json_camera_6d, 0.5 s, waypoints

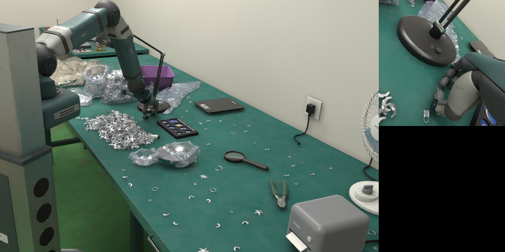R -186 -37 1927, -8 88 47, 62 -33 71, 4, tips 17 32 106, 18 57 109, 6 43 74. Base. Camera 715, 5 -92 -39
{"arm": {"position": [-0.186, -0.037, 1.927], "rotation": [-0.783, -0.347, 0.517, 0.618, -0.332, 0.713], "gripper": 0.004, "thumb": [0.017, 0.032, 0.106], "index": [0.018, 0.057, 0.109], "middle": [0.006, 0.043, 0.074]}, "base": [0.000, 0.000, 0.000]}

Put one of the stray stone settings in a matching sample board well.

{"arm": {"position": [-0.186, -0.035, 1.928], "rotation": [-0.783, -0.343, 0.518, 0.617, -0.333, 0.713], "gripper": 0.000, "thumb": [0.018, 0.035, 0.105], "index": [0.019, 0.054, 0.106], "middle": [0.007, 0.044, 0.069]}, "base": [0.000, 0.000, 0.000]}
